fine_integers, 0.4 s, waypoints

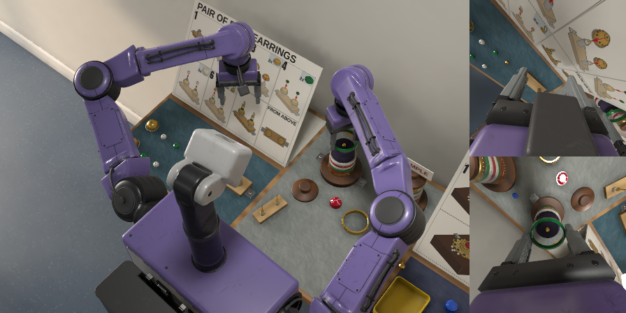R 546 35 145, 0 0 -100, -89 46 0, 67. L 460 310 167, 0 0 -100, 68 -73 0, 80. Base. Camera -253 -454 1445, 37 42 -83, 68 -73 -7
54554,3547,14509,-16381,26796,-16,6672,46049,30986,16734,-29244,-11447,-11,8005,0,0,0

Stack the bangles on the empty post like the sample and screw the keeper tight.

54584,3587,12925,-16376,26802,-27,6173,46066,30981,16721,-29245,-11443,-11,8006,13,0,0
